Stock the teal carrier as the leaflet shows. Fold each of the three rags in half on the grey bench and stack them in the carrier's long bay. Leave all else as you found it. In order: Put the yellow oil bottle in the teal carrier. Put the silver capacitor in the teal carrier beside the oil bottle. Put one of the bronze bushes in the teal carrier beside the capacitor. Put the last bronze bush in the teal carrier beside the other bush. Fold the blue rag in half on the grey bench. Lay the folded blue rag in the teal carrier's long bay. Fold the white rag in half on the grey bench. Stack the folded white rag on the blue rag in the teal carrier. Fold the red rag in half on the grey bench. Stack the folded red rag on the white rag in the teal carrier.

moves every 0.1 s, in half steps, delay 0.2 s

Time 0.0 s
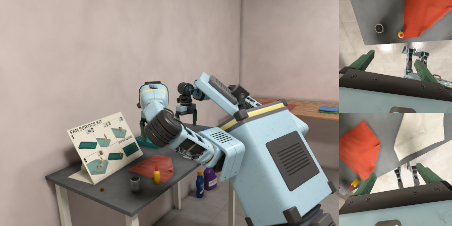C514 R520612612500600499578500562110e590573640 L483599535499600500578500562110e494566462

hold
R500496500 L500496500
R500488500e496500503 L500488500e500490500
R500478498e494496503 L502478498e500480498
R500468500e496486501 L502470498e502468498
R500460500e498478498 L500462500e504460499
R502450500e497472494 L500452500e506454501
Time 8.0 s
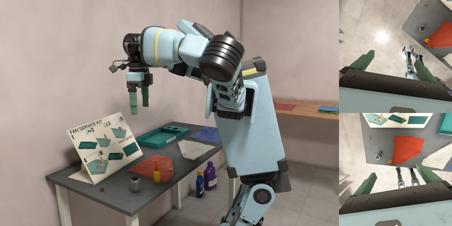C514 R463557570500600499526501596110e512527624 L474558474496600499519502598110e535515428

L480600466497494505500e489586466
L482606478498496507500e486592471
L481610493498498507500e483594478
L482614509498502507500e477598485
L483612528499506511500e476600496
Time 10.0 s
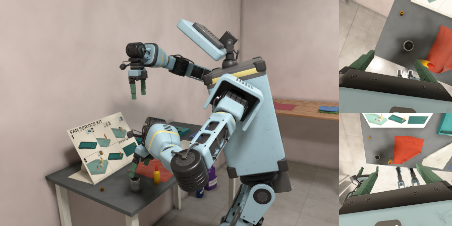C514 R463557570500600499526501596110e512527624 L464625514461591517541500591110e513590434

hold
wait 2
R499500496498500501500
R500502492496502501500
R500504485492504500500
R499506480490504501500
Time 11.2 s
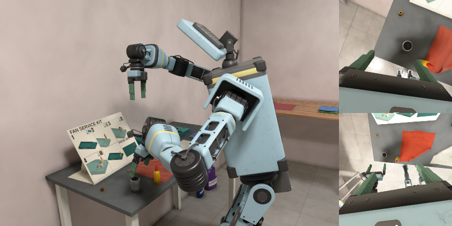C514 R462559561499599484532516593110e512529625 L464625514462591517541500591110e513590434

R502502448470512498500e499508511
R504500445468516496500e497510513
R505490443465516495500e499506513
R506490440462518492500e495516512
R508484438459520488500e498512515
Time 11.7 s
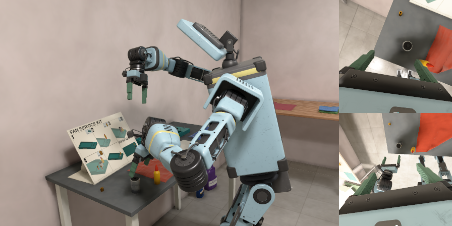C514 R463559547498591458544539581110e511531628 L464625514462591517541500591110e513590434

R508478438458520484500e500512515
R508472440456522483500e495516512
R511466441455524479500e495518514
R510460445453524473500e498516517
R507454450450526470500e498516517
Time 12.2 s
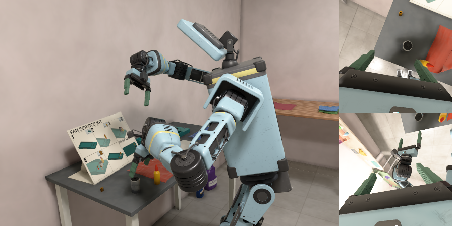C514 R466551529498564424568557546110e511535632 L464625514462591517541500591110e513590434

R502450456449526466500e498518517
R500446463451526464500e500518516
R495446472449528458500e498520517
R495440481447526452500e499520519
R495444489445524444500e499526519
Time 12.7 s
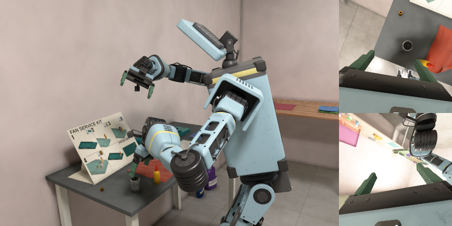C514 R466536519491525404592538501110e510539636 L464625514462591517541500591110e513590434

R497444497442522433500
R497446505439520421500
R492460515438518411500
R486470525440516409500
R477488531442514408500
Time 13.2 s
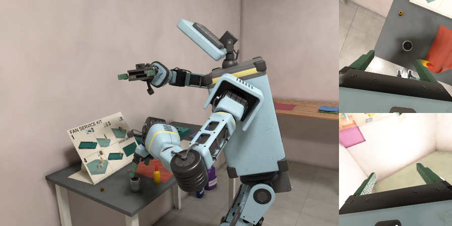C514 R464524520476487404594470481110e510547641 L464625514462591517541500591110e513590434

R473506537445514405500
R472524541447514405500
R474540542451516406500
R477560544456516408500e506540515
R485572544459518410500e508536514
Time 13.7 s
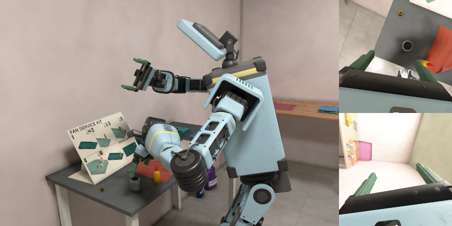C514 R457529531441479422522403509110e511559645 L464625514462591517541500591110e513590434

R495586543461520411500e508538514
R507594542466520414500e508536512
R517602539471520419500e509536512
R529602538476522421500e509532510
R540602539482524426500e511530509
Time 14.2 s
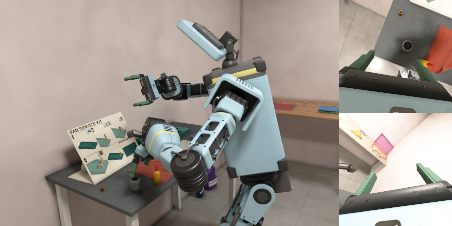C514 R459554542424513437452423542110e513569649 L464625514462591517541500591110e513590434

R550600538487524429500e511530509
R558594538490524434500e511526509
R562590539494522439500e511526509
R564582538497522445500e510524508
R567574540500522448500
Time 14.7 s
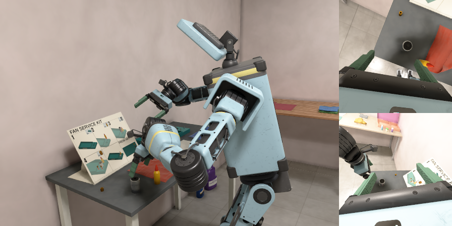C514 R472578552431550448429464561110e517578652 L464625514462591517541500591110e513590434

R566564538504520453500
R564556538505518459500
R562548537507518465500
R558542536508516469500
R553536533509514473500
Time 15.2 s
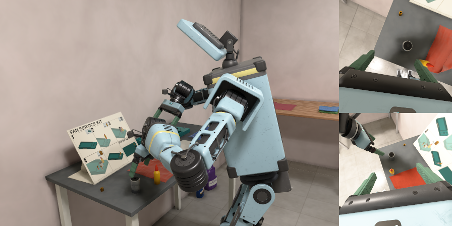C514 R491596563450578463434493574110e520583654 L464625514462591517541500591110e513590434

R546528531508510477500e506516500
R540522526509510481500e506516500
R533518522508508483500e504510499
R526512518505506488500
R518512514504504491500
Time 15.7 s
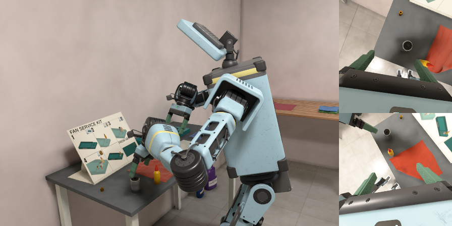C514 R502602570462588472440499580110e521587655 L464625514461591517541500591110e513590434

R511506509503502495500
R505502505
hold
hold
hold
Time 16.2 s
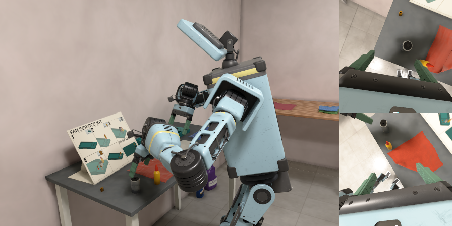C514 R505604572466590475441500581110e522588656 L464625514462591517541500591110e513590434

R488516485502500499492e490486494 L496510516500500500486
R473532468502500499477e486484485 L491520534500500500466
R458548453e485504469 L487528545
R451556443500500500478e488520456 L488528547500500500478
R448562440e488526449 L490524540
R448560440499500502488e490522449 L493514529
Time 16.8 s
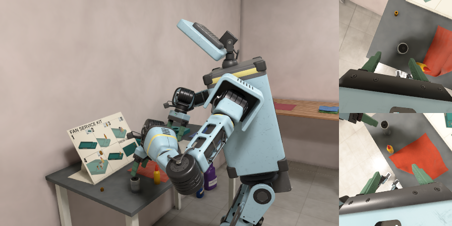C514 R497613563466591476442500581073e519588649 L461631522462591517541500591068e509598443

R453558442 L498508515
R457548450500500500495
R467538461
R478526473
R490512486
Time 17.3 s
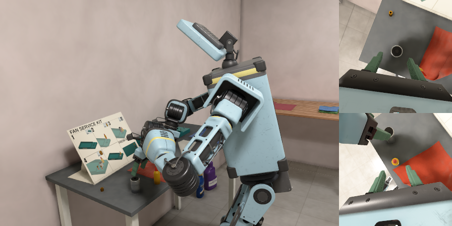C514 R485627549466591476442500581056e517593637 L460632526462591517541500591068e507601447

R497504497
hold
hold
hold
R498520499 L495524505
R496542499 L491548513
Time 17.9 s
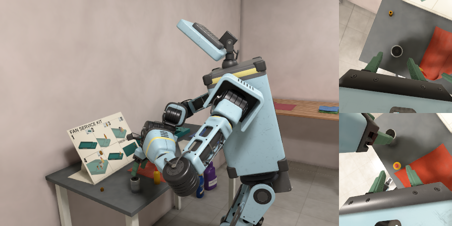C514 R483629547466591476442500581056e517593635 L460632526462591517541500591068e507601446

R492556500498500501500 L487558514
R489556497 L485554512501500502500
R488554493 L484546511
R487546491 L488536508
R487538491 L492522502
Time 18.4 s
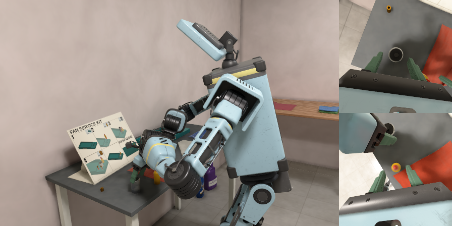C514 R481641547466591475442500581056e520600634 L457645529461591518541500591068e509607450

R492530492
R495514495
R498504499
hold
hold
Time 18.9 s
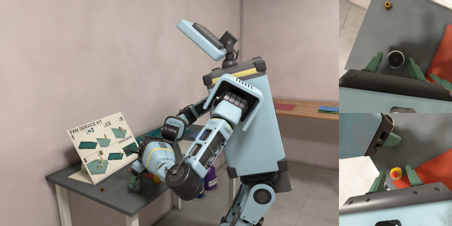C514 R479649545466591475442500581056e521602632 L456649530461590518541500591068e509608451

R500498500500500500470 L500500500500500500471
hold
hold
hold
L500500500500500500497
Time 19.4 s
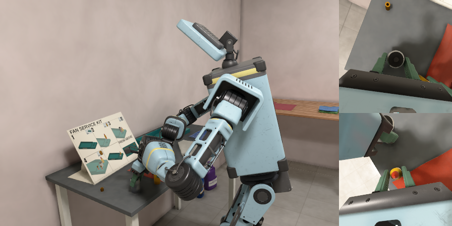C514 R479649545466591475442500581028e521602632 L456649530461590518541500591041e509608451

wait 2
R501476502e491484505
R498454507
R485446527500506500500
R474454551500514500500 L501496502
R464466574500520500500 L499476502
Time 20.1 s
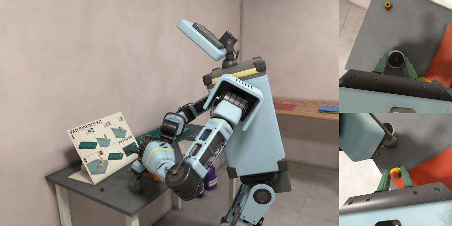C514 R477641547465590476443500582028e519598635 L456649529461590518541500591041e509608451

R456476589500522500500 L498454507
R455480593500524500500 L495446526500506500500
R455482593500524500500e510480551 L491448552500514500500
R455484593502524499500 L490456575499520498500
R453482594502524499500 L487466591499524498500
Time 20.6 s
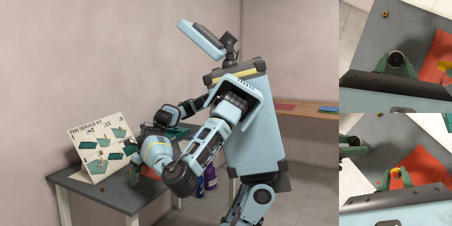C514 R465633573460590484464500593028e521594649 L454637537462590520547500588041e504606455

R455484593500524500500 L485472597500526500500
R455482593501524502500 L485474597500526500500
R459482586501524502500 L487474591500522500500
R463484577500520500500 L489478580500520500500
R472490557500516500500 L491482558500516500500e477484546
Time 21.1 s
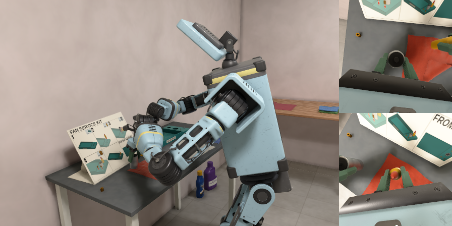C514 R454629595458590493483500599028e525589659 L451630560468591527564500577041e492606477

R481492538500510500500 L496488538502510499500
R492496517502504499500 L497494519502504501500
L499500504500502500500
R500500500 L500498500
hold
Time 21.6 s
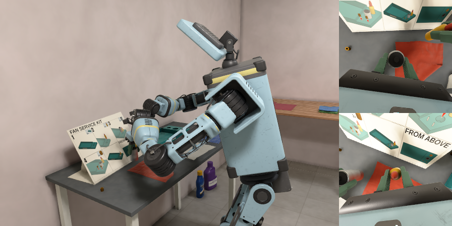C514 R450628604458591497491500600028e526588662 L449627570471591530571500571041e489603485

hold
hold
B500499497
B503495490
B506489480
B509484469
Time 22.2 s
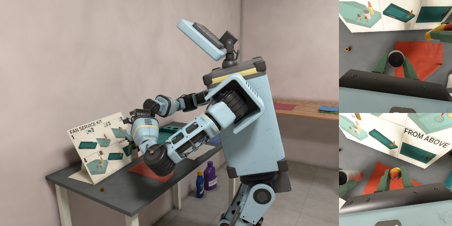C514 R450627608458591498493499600028e527588663 L450627573471591531572500569041e488603487

R499502504498500501500 B512479459
L501500502 B514474450
R501500502 B516469443
B517466437
B518465433
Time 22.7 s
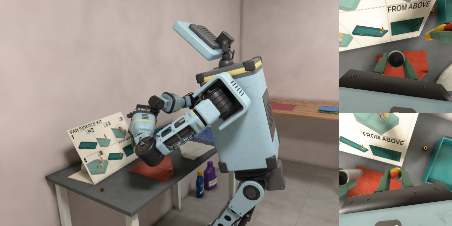C514 R457627640458590504509500600028e542588684 L451627607476591535582500557041e475603517

B519463430
B519463429
R500500500 B518463430
B518464433
B517467437
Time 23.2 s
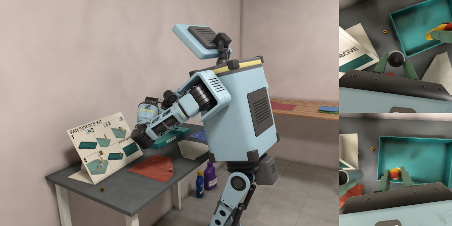C514 R480628692460591515534500594028e574588712 L466627661486591539594500534041e465603567

B516470443
B514474449
B512478458
B509483468
B506489478
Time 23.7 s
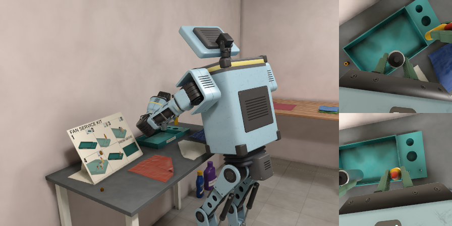C514 R508628727464590522553500585028e604588727 L487627700495591541599500514041e467603608

B503495489
hold
hold
hold
hold
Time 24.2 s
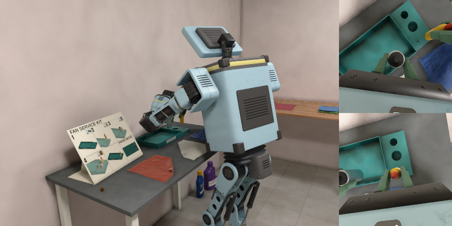C514 R514628733465590524556500583028e610588729 L492627707496591542600500510041e469603616

R498500503
R484502513
R465506525
R449508537
R438510549
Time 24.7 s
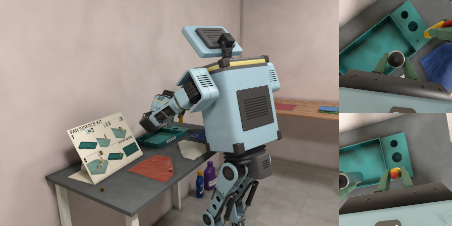C514 R510628736465591524556500583028e606587729 L492627707496591542600500510041e469603616

R432510555
R430512554
R442520544
R457528533
R476532520
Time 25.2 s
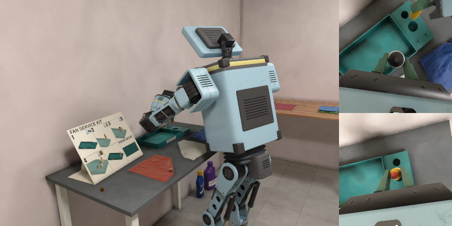C514 R492633750465591523556500583028e588584721 L492627707496591542600500510041e469603616

R490526507
R499516502
hold
hold
hold
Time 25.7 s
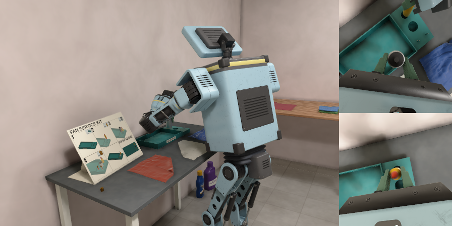C514 R490638752465590524557500582028e584585718 L492627707496591542600500510041e469603616

hold
hold
R500500500
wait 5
R498500499
hold
hold
hold
R500502500
R499506502498498499500
R496508502
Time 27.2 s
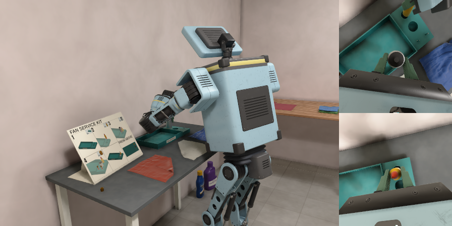C514 R490638752465590524557500582028e584585717 L492627707496591542600500510041e469603616

R496508502
R496508502
R498508503
R499508502
R498510499
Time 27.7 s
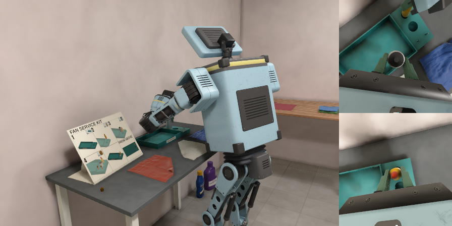C514 R489640752465591523556501583028e582585716 L492627707496591542600500510041e469603616

R500512500
R500510500
R500510500
R500510500
R500512500
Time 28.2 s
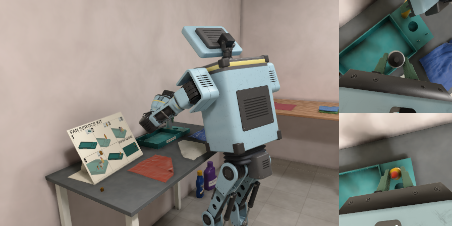C514 R489643752465591523556501583028e581586715 L492627707496591542600500510041e469603616

R500510500
R500510500
R500512500
R500512500
R500510500
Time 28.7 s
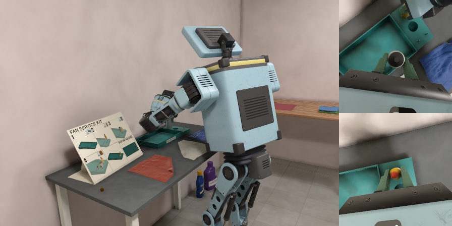C514 R489647752465591523556501583028e580587713 L492627707496591542600500510041e469603616

R500510500
R501512498
R501516498
R499500502500500500500
hold
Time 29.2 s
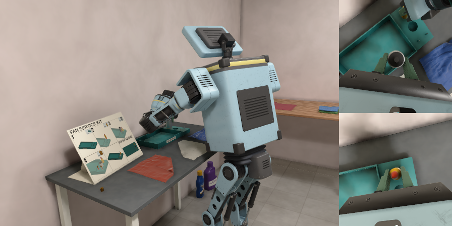C514 R489648753464590524556500583028e580587713 L493627707496591542600500510041e469603616

hold
R500500500
hold
R500500500500500500517
hold
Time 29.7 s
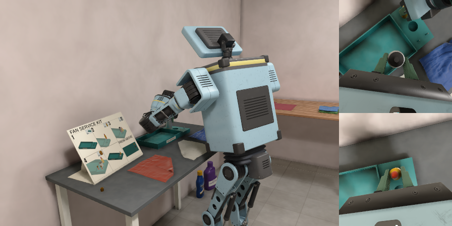C514 R489648753465591523556500583028e580587713 L492627707496591542600500510041e469603616

hold
hold
hold
R504484498
R509458494
R516436492
